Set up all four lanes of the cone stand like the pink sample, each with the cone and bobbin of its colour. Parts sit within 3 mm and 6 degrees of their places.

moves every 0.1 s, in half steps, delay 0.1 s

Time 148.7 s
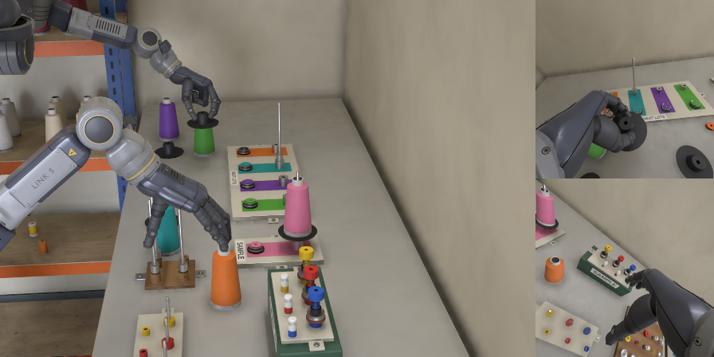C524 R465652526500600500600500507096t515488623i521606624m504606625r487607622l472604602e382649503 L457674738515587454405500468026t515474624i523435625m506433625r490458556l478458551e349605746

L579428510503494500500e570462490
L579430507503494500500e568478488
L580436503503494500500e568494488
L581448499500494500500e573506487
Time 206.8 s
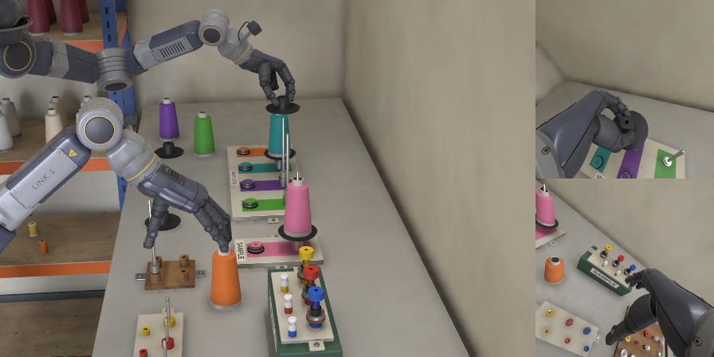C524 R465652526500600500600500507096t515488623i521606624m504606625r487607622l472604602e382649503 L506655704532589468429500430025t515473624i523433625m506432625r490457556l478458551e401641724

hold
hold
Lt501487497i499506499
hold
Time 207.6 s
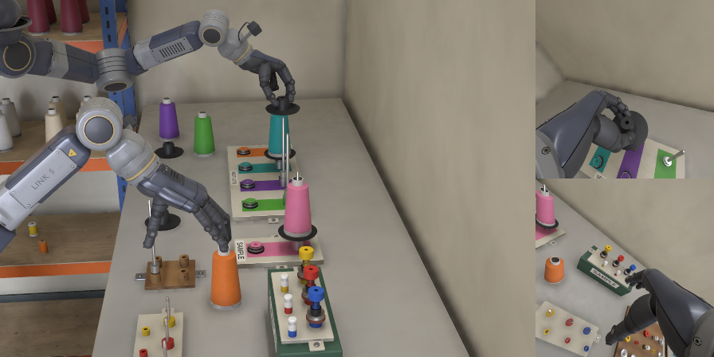C524 R465652526500600500600500507096t515488623i521606624m504606625r487607622l472604602e382649503 L506655704532589468429500429026t514474624i524433625m506432625r490457556l478458551e401641724

L500514500500500503500
L500518500500500503500
L498520499
L497522500
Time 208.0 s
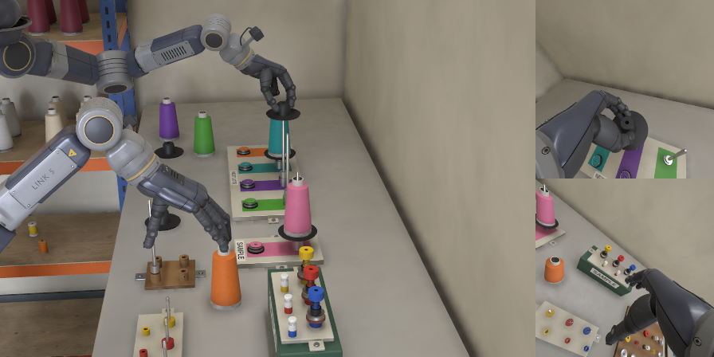C524 R465652526500600500600500507096t515488623i521606624m504606625r487607622l472604602e382649503 L506659704530590468429498430026t514474624i524433625m506432625r490457556l478458551e401642723

L497524500
L497530500
L497544500t502487497
L499560502e489522494
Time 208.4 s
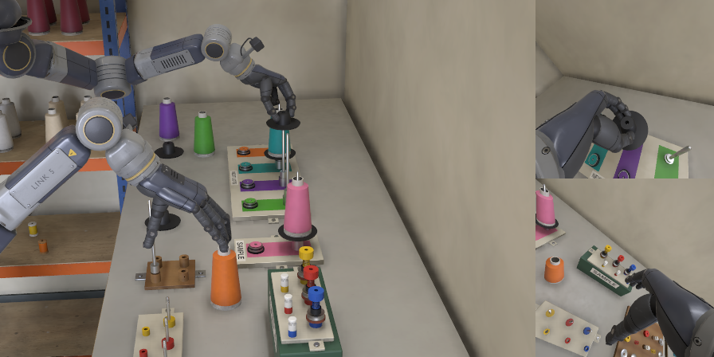C524 R465652526500600500600500507096t515488623i521606624m504606625r487607622l472604602e382649503 L506665704530590468429498430026t514474624i524433625m506432625r490457556l478458551e400645722

L499572502
L497576500500500500500
L497576500
L497572500
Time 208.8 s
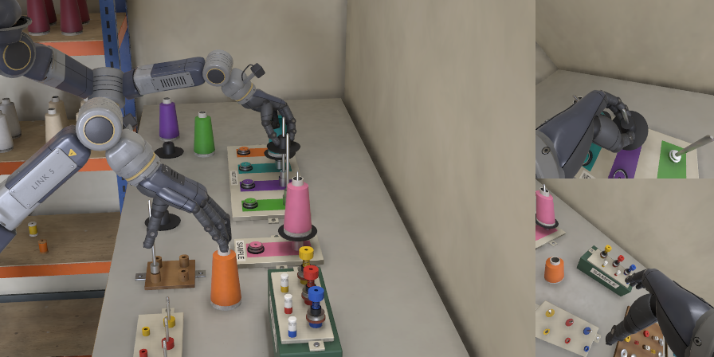C524 R465652526500600500600500507096t515488623i521606624m504606625r487607622l472604602e382649503 L506682704530590467429498429026t515474624i524433625m506432625r490457556l478458551e397652720

L497560500e493520489
L497544500e497510495
L499528502
L497514500
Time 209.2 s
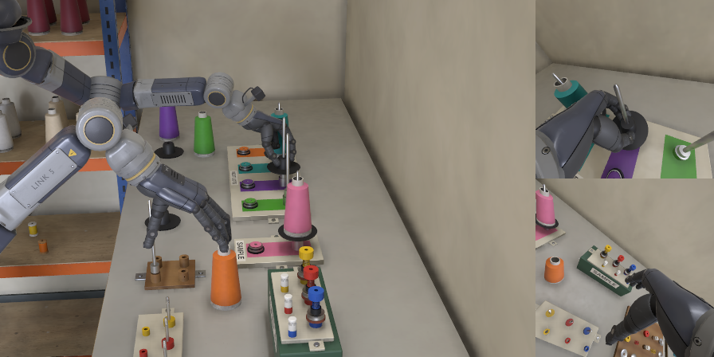C524 R465652526500600500600500507096t515488623i521606624m504606625r487607622l472604602e382649503 L506695704530590467429498430026t515474624i524433625m506432625r490457556l478458551e394657718

L497504500
hold
hold
L497500500t501493499i499503499m500503499
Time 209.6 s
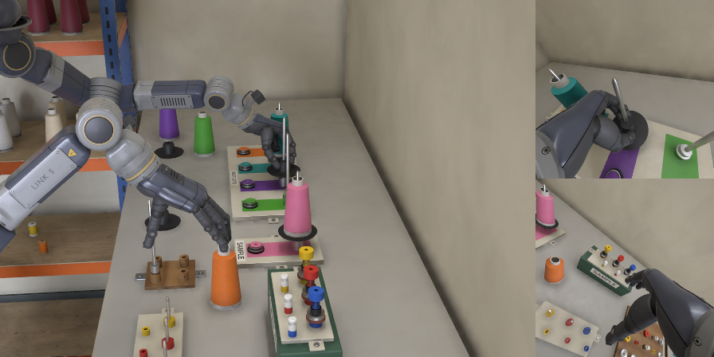C524 R465652526500600500600500507096t515488623i521606624m504606625r487607622l472604602e382649503 L506695704530590468429498430026t515474624i524433625m506432625r490457556l478458551e394658717

L497502500t501500500i500501500m500501500
Lt500501500i500498500m500498500
Lt499502500i500497500m500497500
Lt499503500i500496500m500496500
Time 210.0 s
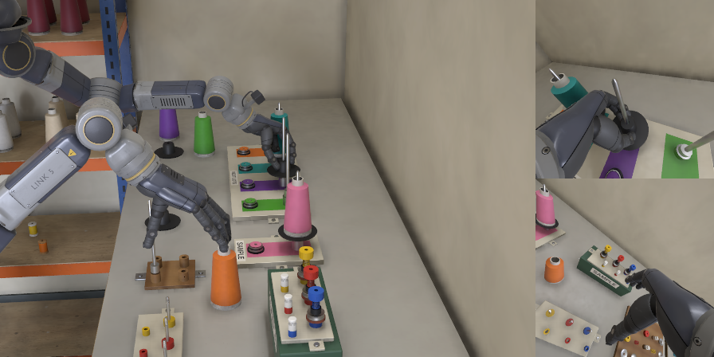C524 R465652526500600500600500507096t515488623i521606624m504606625r487607622l472604602e382649503 L506696704530590468429498429029t515476624i524432625m506431625r490457556l478458551e394658717

L499498502t499500500i500501500m500499500
L495484503t500504500i500496500m500497500r500502502l500501502
L489468507m500497500r500501504l500501503
L478460505500498500500r500502507l501503504
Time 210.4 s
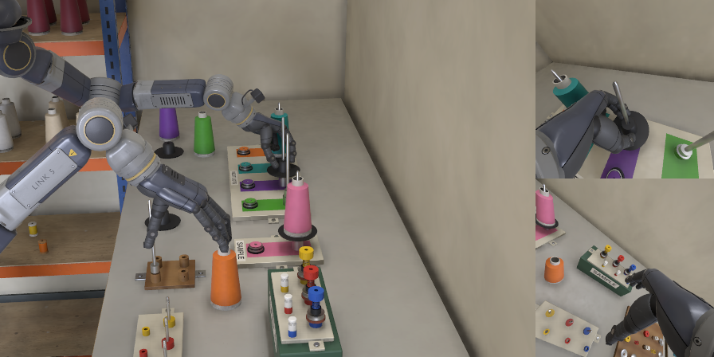C524 R465652526500600500600500507096t515488623i521606624m504606625r487607622l472604602e382649503 L505693705530590468429498429037t515479624i524427625m506427625r490458558l478459553e394657718

L462458503500496500500t500502500i500498500m500498500l501501505
L439466492498492499500r500500503
L418478480498488499500r500500502l500500503e447530508
L406486473500484497500r500500502e442536502
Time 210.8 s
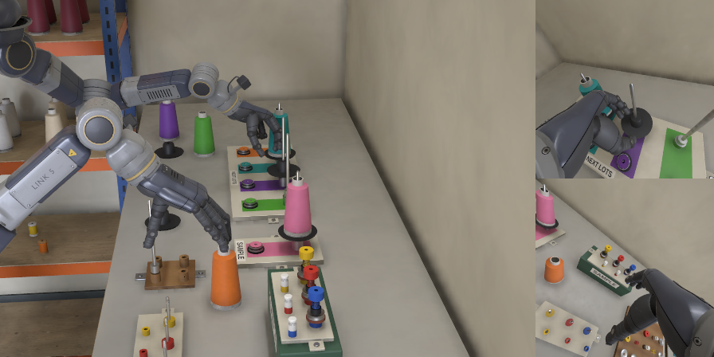C524 R465652526500600500600500507096t515488623i521606624m504606625r487607622l472604602e382649503 L495686704532589469433498426041t515481624i524425625m506425625r490459563l479461557e388660720

L401490469500484497500l500500502e441542491
L403494460498484499500r500500502e447544480
L407496453498484499500r500501501e454542471
L410498446500484500500e459540464
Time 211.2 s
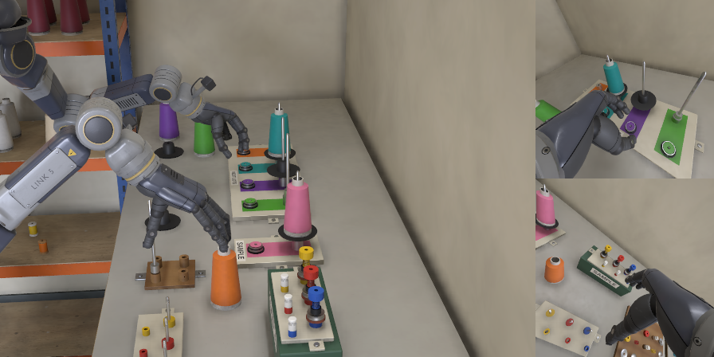C524 R465652526500600500600500507096t515488623i521606624m504606625r487607622l472604602e382649503 L475684696538588473443500418041t515481624i524425625m506425625r490459566l478461559e375669718

L411500441500484500500e463536460
L411502441498482499500e466536457
L413504440498482499500e465534454
L413504440500484500500e468530454
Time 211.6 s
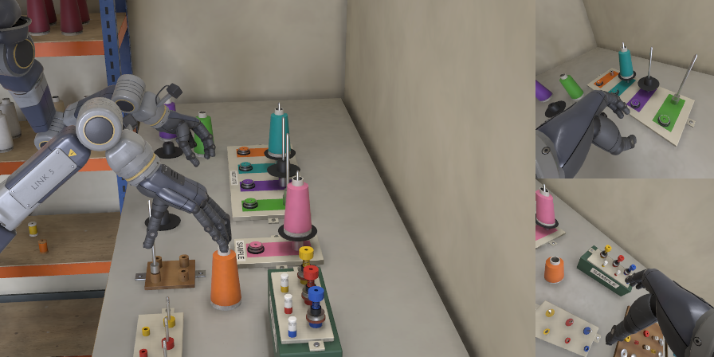C524 R465652526500600500600500507096t515488623i521606624m504606625r487607622l472604602e382649503 L455684683543588478454500411041t515481624i524425625m506425625r490460566l478461560e365678710

L415506439500484500500e472524455
L429518435498484499500e481520459
L444530432498484499500
L460538435500486500500
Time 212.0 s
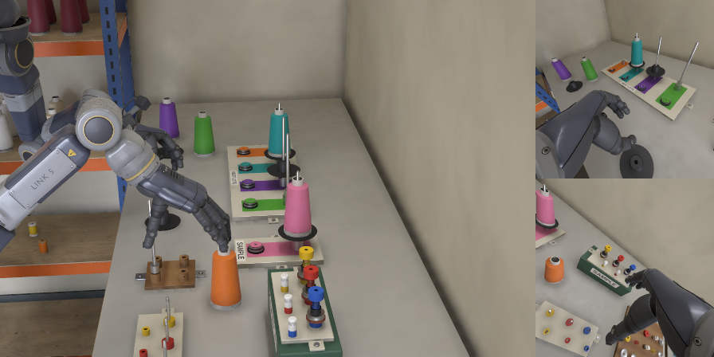C524 R465652526500600500600500507096t515488623i521606624m504606625r487607622l472604602e382649503 L439686669547587483466500406041t515481624i524425625m506425625r490460566l478461560e359683700

L477540443500488500500
L486528463
L493514484500498500500
L495506496
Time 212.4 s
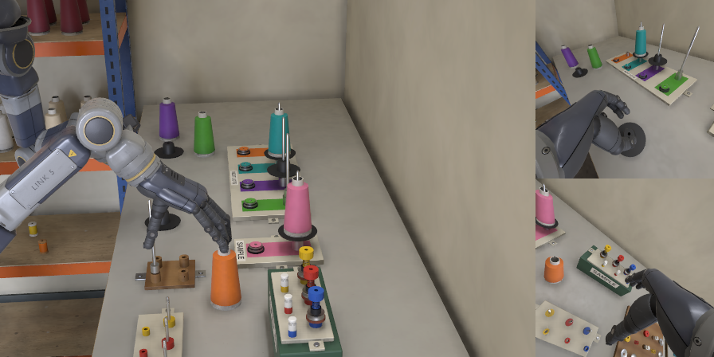C524 R465652526500600500600500507096t515488623i521606624m504606625r487607622l472604602e382649503 L435693659548587487473500404041t515481624i524425625m506425625r490460566l478461560e358686692

hold
hold
L499498502
hold
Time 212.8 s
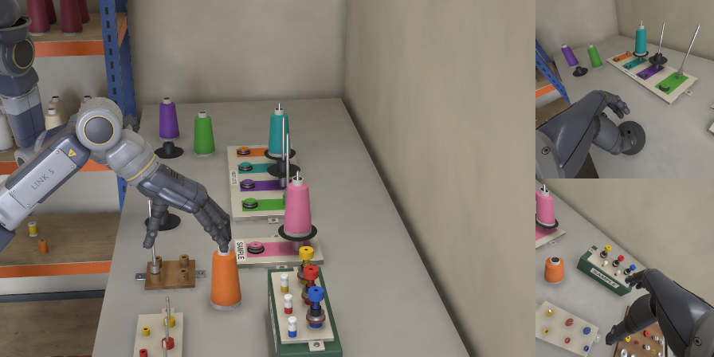C524 R465652526500600500600500507096t515488623i521606624m504606625r487607622l472604602e382649503 L435693659548587487473500404041t515481624i524425625m506425625r490460566l478461560e358686691

hold
hold
L499512502
L499526502
L497536503498500499500
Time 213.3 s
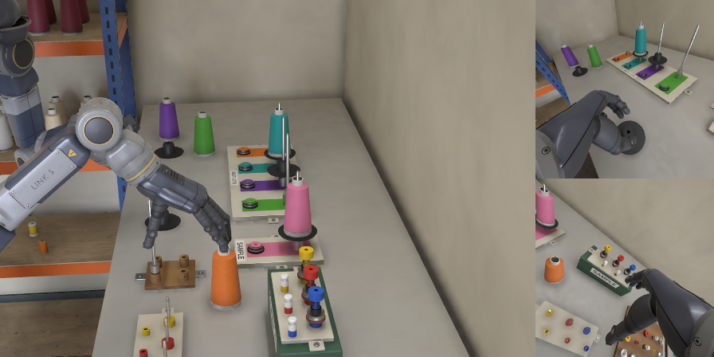C524 R465652526500600500600500507096t515488623i521606624m504606625r487607622l472604602e382649503 L435694658548587487473500404041t515481624i524425625m506425625r490460566l478461560e358686692

L497542503
L497542503
L497536503
L499528502
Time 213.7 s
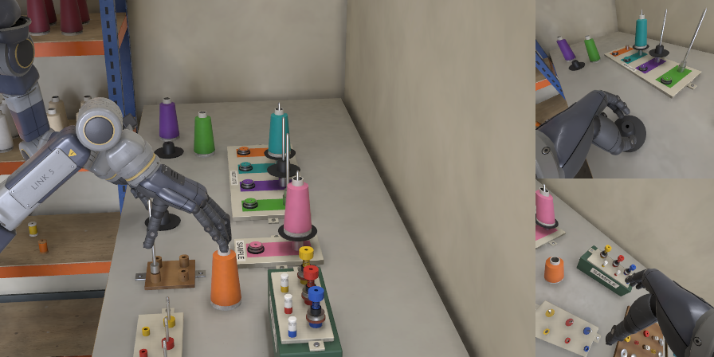C524 R465652526500600500600500507096t515488623i521606624m504606625r487607622l472604602e382649503 L435703659549586487473500404041t515481624i524425625m506425625r490460566l478461560e359684699

L499520502t500496500i500505500m500504500
L499510502t500489500i500512500m500512500
L497504500t501494499i499503499m500502499
Lt500499500i499503500m500502500
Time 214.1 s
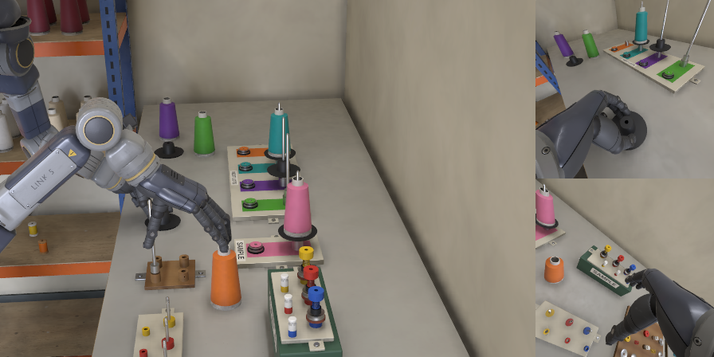C524 R465652526500600500600500507096t515488623i521606624m504606625r487607622l472604602e382649503 L435708659549586487473500404032t515477624i524431626m506430625r490460566l478461560e359683701

Lt501495499i499504499m500503499
Lt501487497i499509498m500509498r500499498l501500498
Lt502479494i499511497m500511497r500500497
Lt502478494r500500497l501500497
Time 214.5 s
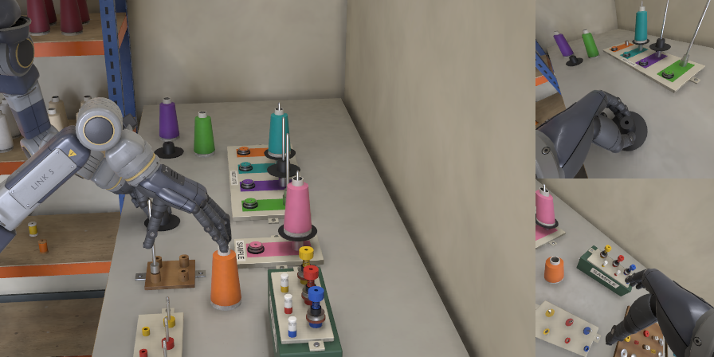C524 R465652526500600500600500507096t515488623i521606624m504606625r487607622l472604602e382649503 L435708659549586487473500404028t515475624i523433625m506432625r490460565l479461559e359683701

Lt501479494r500500497
L497498503r500500497l500500498
L497488503r500500497l500500498
L500476503r500500497l500500498
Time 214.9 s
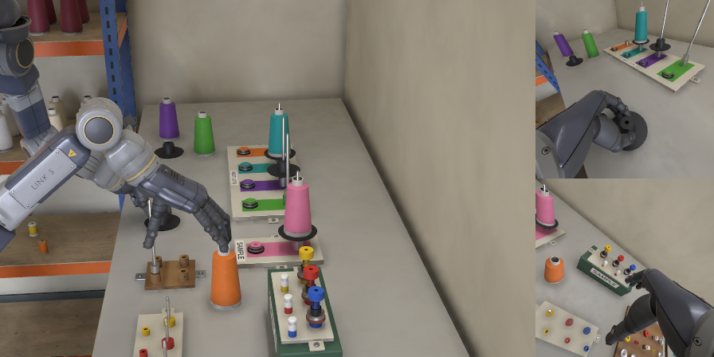C524 R465652526500600500600500507096t515488623i521606624m504606625r487607622l472604602e382649503 L435708659549586487473500404026t515474624i524434625m507433625r490460561l479461556e359683701

L513460503500504500500
L527448504500508500500m499510496r500499497l500499498
L539446506500512500500e492518447
L547450512500514500500e505514453
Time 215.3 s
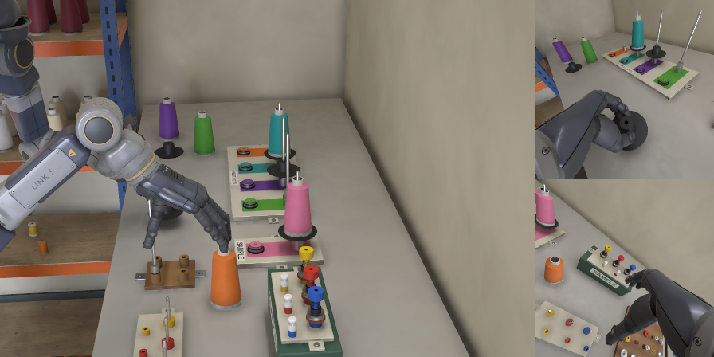C524 R465652526500600500600500507096t515488623i521606624m504606625r487607622l472604602e382649503 L438700659548587485470500404026t515474624i524434625m506432625r490460558l479460553e359685697

L551452516502514501500r499499499l500499498e547496496
L563442515503518500500e586476534
L576432515501520498500e600462545
L578430514500522500500r500498499e595454541
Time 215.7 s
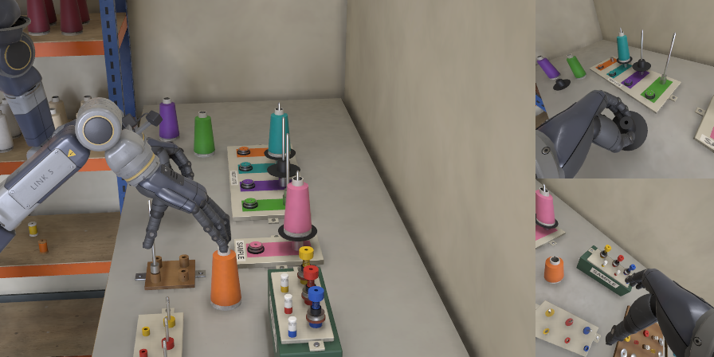C524 R465652526500600500600500507096t515488623i521606624m504606625r487607622l472604602e382649503 L453687662544587480457501410026t515474624i524434625m506433625r490458556l478459551e374682697

L576428515500522500500e586450536
L576428515500522500500e577448532
L576428515500522500500e570444528
L576430515500522500500e564442523
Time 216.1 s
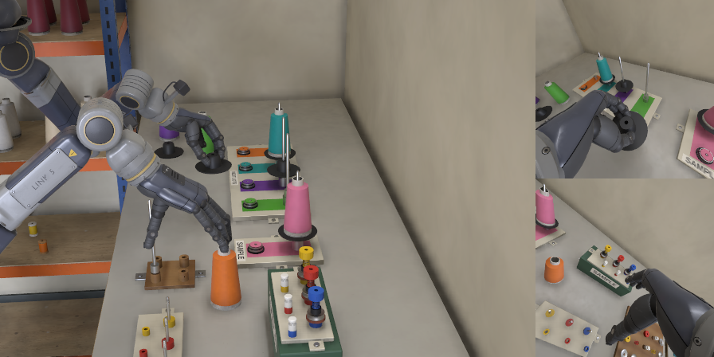C524 R465652526500600500600500507096t515488623i521606624m504606625r487607622l472604602e382649503 L468673664540588474444500417026t515474624i524434625m506433625r490457556l478459551e389673703

L574432516500522500500e557442518
L576436518500522500500e551440516
L578446522501522498500e544444512
L580466531501520498500e532454511
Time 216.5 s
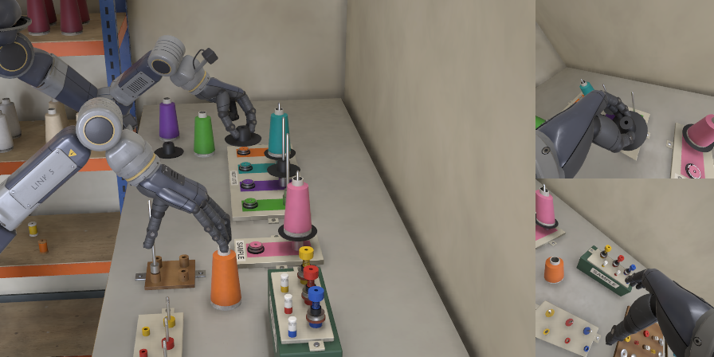C524 R465652526500600500600500507096t515488623i521606624m504606625r487607622l472604602e382649503 L485658667533588467430500428026t515474624i524434625m506433625r490457556l478459551e402659707

L579486539500520500500e522464508
L573502541500518500500e517472504
L558510537501514498500e512480502
L534510525501508498500
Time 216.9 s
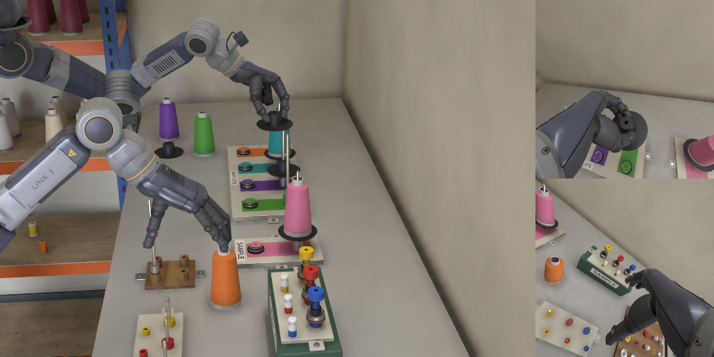C524 R465652526500600500600500507096t515488623i521606624m504606625r487607622l472604602e382649503 L503653674527589463420499440026t515474624i524434625m506433625r490457556l478459551e408650709

L513506513
L501504506
hold
hold
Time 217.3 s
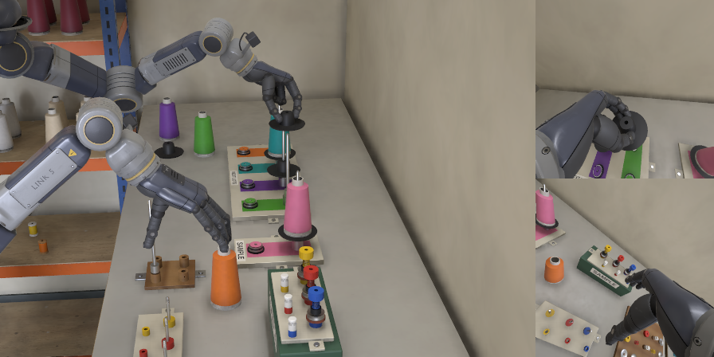C524 R465652526500600500600500507096t515488623i521606624m504606625r487607622l472604602e381649503 L508655677526589462418500443026t515474624i524434625m506433625r490457556l478459551e409649709

hold
hold
Lt500480494
hold
hold
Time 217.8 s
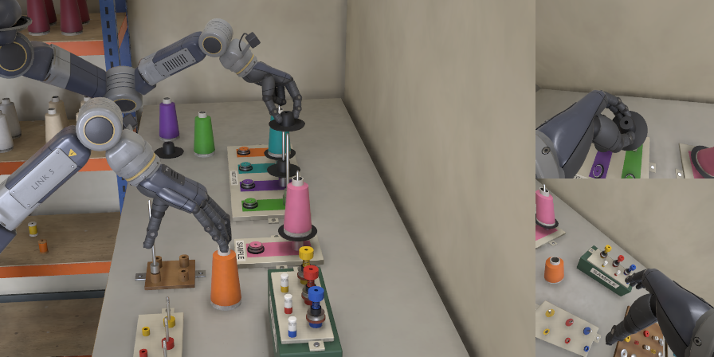C524 R465652526500600500600500507096t515488623i521606624m504606625r487607622l472604602e382649503 L508655677526589462418500443026t514474624i524434625m506433625r490457556l478459551e409649709

L499504502
L500510500
L500514500502500501500
L500518500
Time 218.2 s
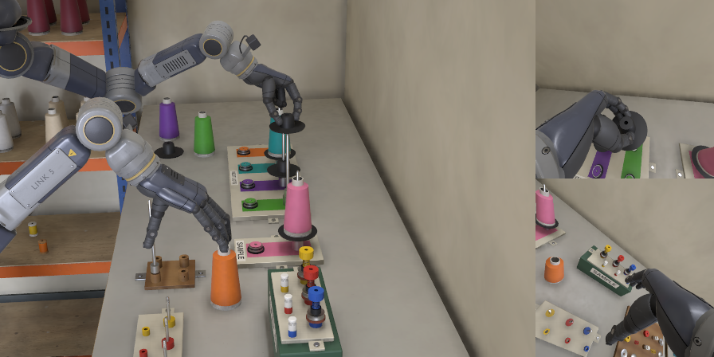C524 R465652526500600500600500507096t515488623i521606624m504606625r487607622l472604602e382649503 L508657677526589462418500443026t514474624i524434625m506432625r490457556l478459551e409649709

L498520499
L497520500
L496522502
L497530503
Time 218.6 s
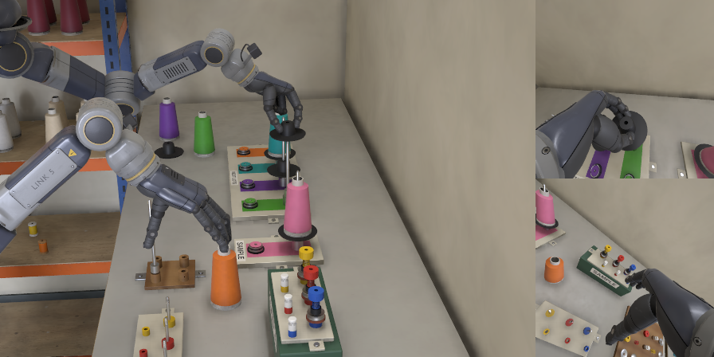C524 R465652526500600500600500507096t515488623i521606624m504606625r487607622l472604602e382649503 L509661676526589463418500443026t514474624i524434625m506432625r490457556l478459551e408651708

L499544502
L497560503
L496572502e480528496
L497576500
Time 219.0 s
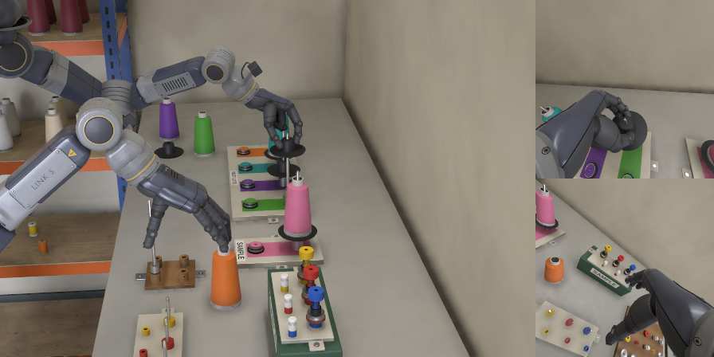C524 R465652526500600500600500507096t515488623i521606624m504606625r487607622l472604602e382649503 L509673677526589463418500443026t514474624i524434625m506432625r490457556l478459551e405657707

L497576500
L497574500
L497560500
L497544500
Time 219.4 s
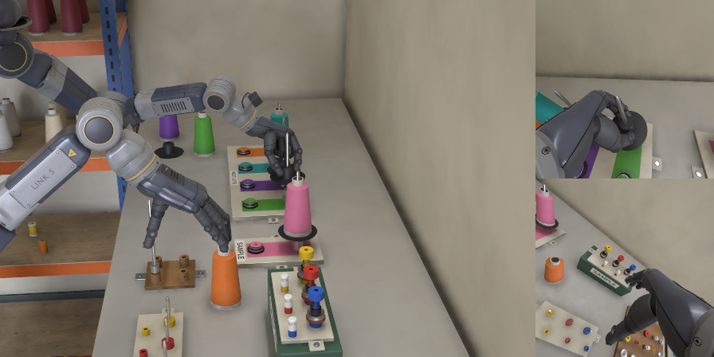C524 R465652526500600500600500507096t515488623i521606624m504606625r487607622l472604602e382649503 L508690677526589463418500443026t514474624i524434625m506432625r490457556l478459551e400663705

L497528503
L497514503t502480494
hold
L497500500
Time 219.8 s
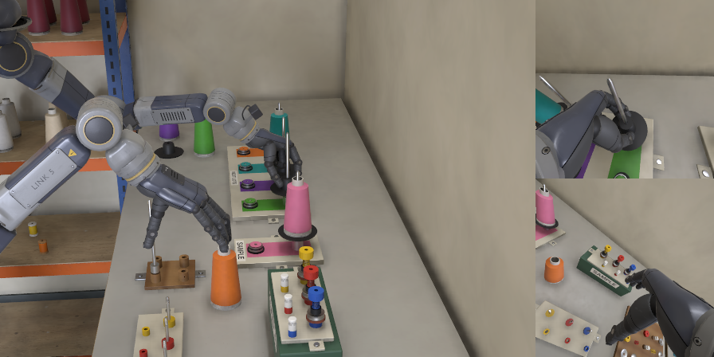C524 R465652526500600500600500507096t515488623i521606624m504606625r487607622l472604602e382649503 L508696677526589463418500443026t514474624i524434625m506432625r490457556l478459551e398666703

hold
hold
L499500502t502485496i499507498m500508497
Lt501495499i500502499m500503499
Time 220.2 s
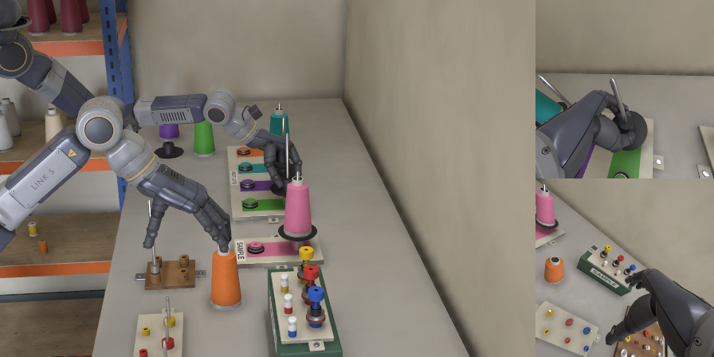C524 R465652526500600500600500507096t515488623i521606624m504606625r487607622l472604602e382649503 L508696677526589463418500443026t514474624i524434625m506432625r490457556l478459551e398666703

Lt500501500i500499500m500499500
Lt499502500i500498500m500498500
Lt499503500i500497500m500497500
L496498502t499500500i499500500m500499500
L493484505t500504500i500495500m500496500r500501501l500500501
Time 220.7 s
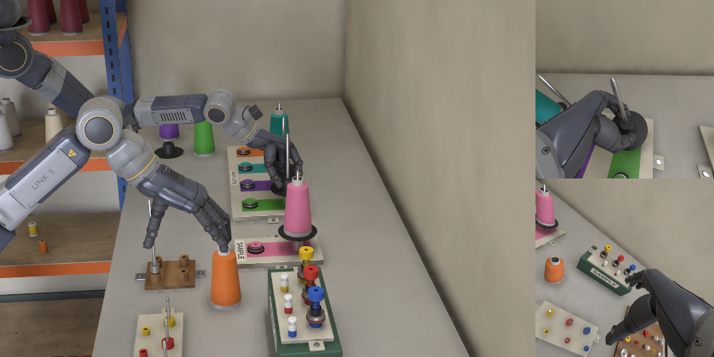C524 R465652526500600500600500507096t515488623i521606624m504606625r487607622l472604602e382649503 L509696677526589463418500443031t514477624i524432625m506430625r490457556l478459551e398666703

L490468510r500502504l500501503e500490516
L476460514t501503500i500495500r500501503l501503504
L459462516500502500500t501496500i500503500m500504500r500502509l501502508
L438476501498504499500t501494500i499502500m500502500r500501507l501501506
